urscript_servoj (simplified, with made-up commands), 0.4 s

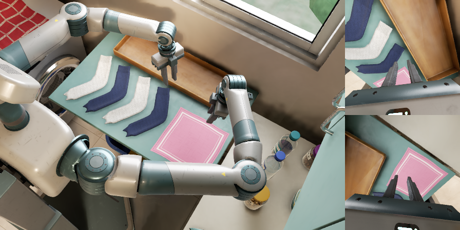R joints 81 64 -84 102 -85 85 -75, 566 -389 977, -5 16 -99, -92 -38 -2, 33. L joints 86 -1 -89 70 91 -82 138, 624 -156 982, -5 -15 -99, 92 -39 1, 33. Torso joints 760. Base. Camera -98 -544 2205, 42 21 -88, 53 -85 5
right: servoj([1.4189, 1.1105, -1.4705, 1.7724, -1.4881, 1.4878, -1.3126])
right: rq_move(189)
left: servoj([1.4977, -0.0255, -1.5540, 1.2288, 1.5893, -1.4297, 2.4169])
left: rq_move(189)
set_torso([0.760])
set_base([0.000, 0.000, 0.0000])

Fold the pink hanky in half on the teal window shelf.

right: servoj([1.3360, 1.1287, -1.4817, 1.6322, -1.4986, 1.3785, -1.2126])
left: servoj([1.4269, -0.1855, -1.6047, 1.0988, 1.5293, -1.3139, 2.7177])
set_torso([0.759])
set_base([0.000, 0.000, 0.0003])
